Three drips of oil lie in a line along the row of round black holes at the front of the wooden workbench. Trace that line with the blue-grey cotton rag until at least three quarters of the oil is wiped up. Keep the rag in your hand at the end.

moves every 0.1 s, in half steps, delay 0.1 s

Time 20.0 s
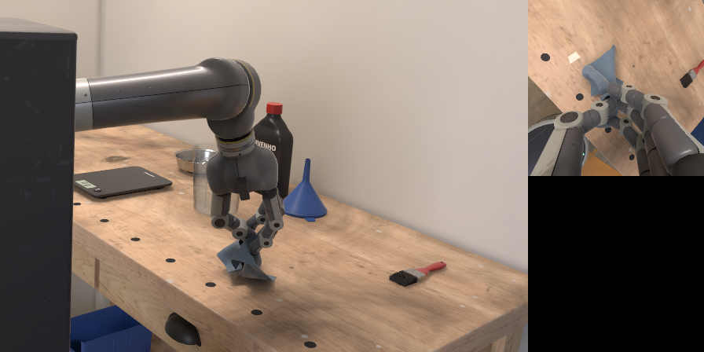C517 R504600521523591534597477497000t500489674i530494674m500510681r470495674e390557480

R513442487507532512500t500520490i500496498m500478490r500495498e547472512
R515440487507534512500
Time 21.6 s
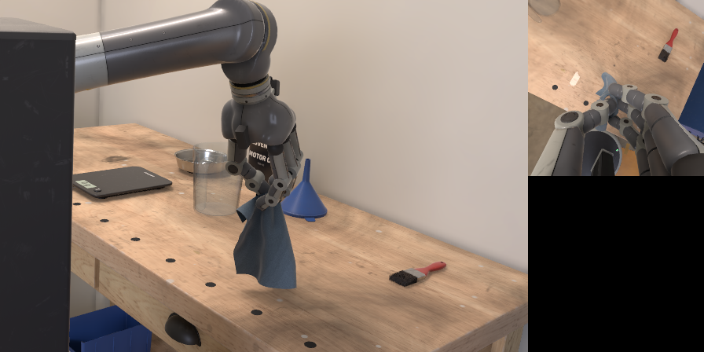C517 R509583518523592533592490463000t500489674i530496675m500511681r470497675e395547481

hold
hold
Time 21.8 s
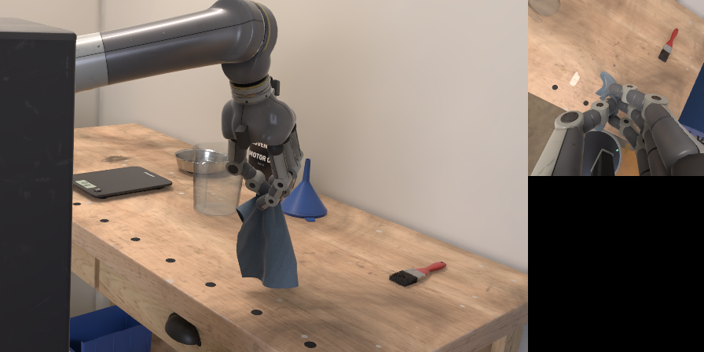C517 R509583518523592533593490463000t500489674i530496675m500511681r470497675e395547481

hold
hold
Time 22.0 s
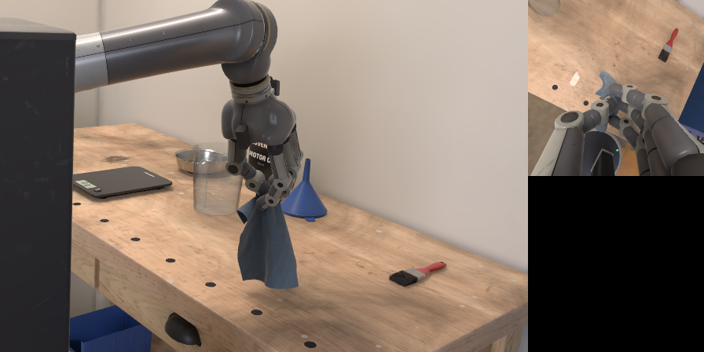C517 R509583518523592533593490463000t500489674i530496675m500511681r470497675e395547481

hold
hold
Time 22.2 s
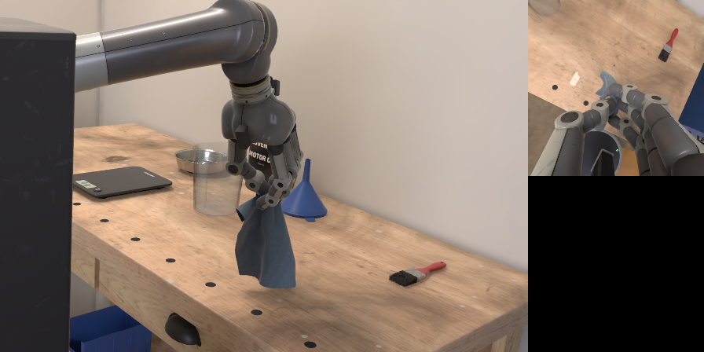C517 R509583518523592533593490463000t500489674i530496675m500511681r470497675e395547481

hold
hold
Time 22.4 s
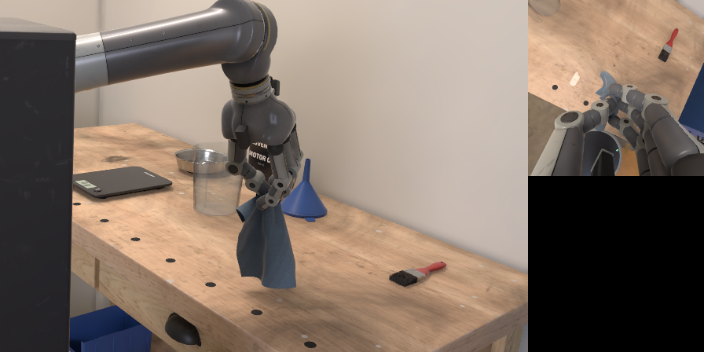C517 R509583518523592533593490463000t500489674i530496675m500511681r470497675e395547481

hold
hold
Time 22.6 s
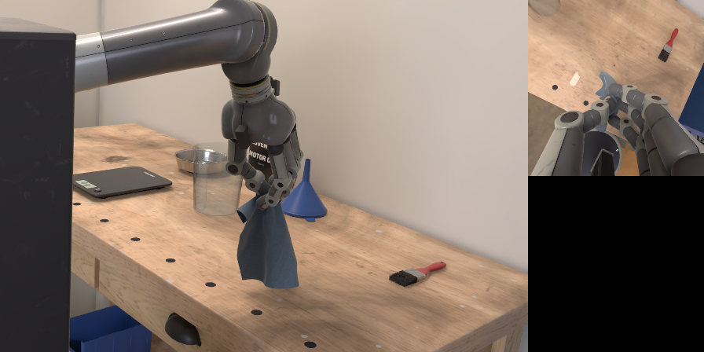C517 R509583518523592533593490463000t500489674i530496675m500511681r470497675e395547481

hold
hold
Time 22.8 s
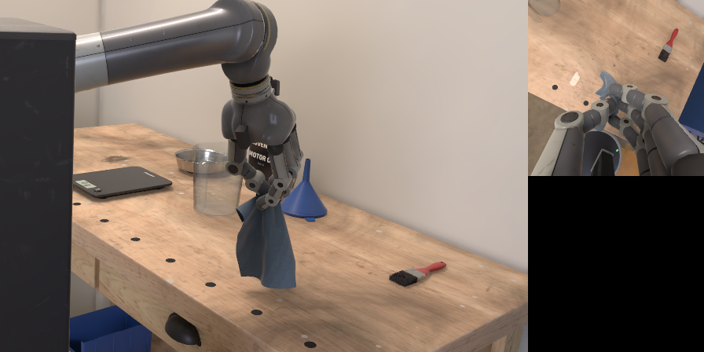C517 R509583518523592533593490463000t500489674i530496675m500511681r470497675e395547481

hold
hold
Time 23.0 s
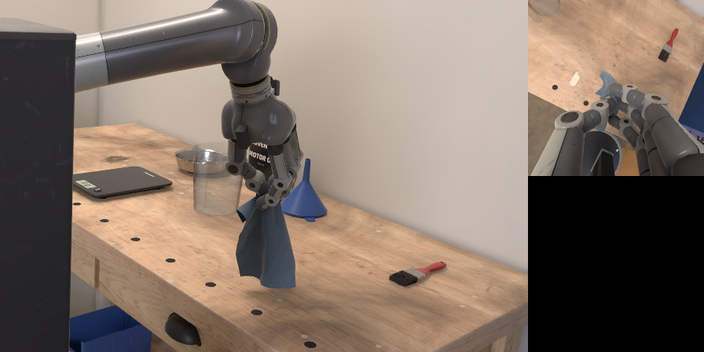C517 R509583518523592533593490463000t500489674i530496675m500511681r470497675e395547481

hold
hold
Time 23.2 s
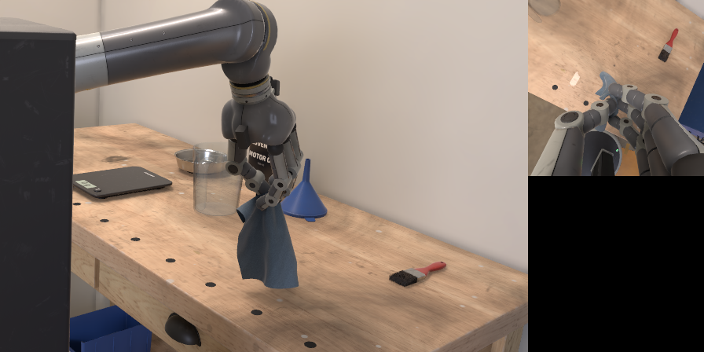C517 R509583518523592533593490463000t500489674i530496675m500511681r470497675e395547481

hold
hold
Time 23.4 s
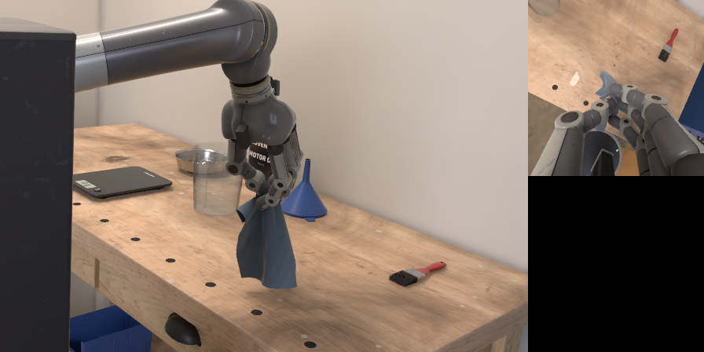C517 R509583518523592533593490463000t500489674i530496675m500511681r470497675e395547481

hold
hold
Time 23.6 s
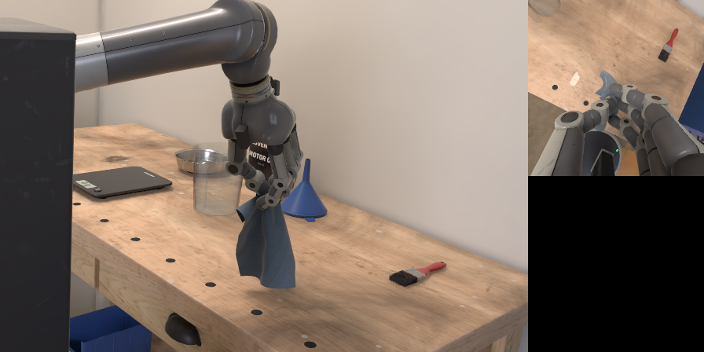C517 R509583518523592533593490463000t500489674i530496675m500511681r470497675e395547481

done
